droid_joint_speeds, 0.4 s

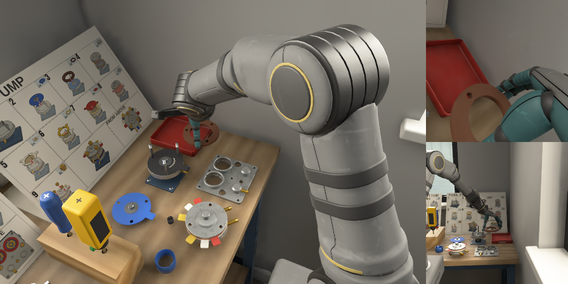R joints 39 23 7 106 -54 32 81, 439 -315 108, 0 -2 -100, 32 -95 1, 81, tips 12 -11 103, 18 85 105, 3 85 105. Torso joints 573. Base. Camera 143 204 638, 33 -64 -69, -90 -43 -3

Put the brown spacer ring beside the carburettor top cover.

[1.59, 0.31, 1.14, -0.05, 0.73, -0.49, -2.25, 0.15, 0.000, 0.000, 0.000, 0.000, 0.000, 0.000, 0.000, 0.000, 0.000, 0.000, 0.000, 0.000, 0.000]
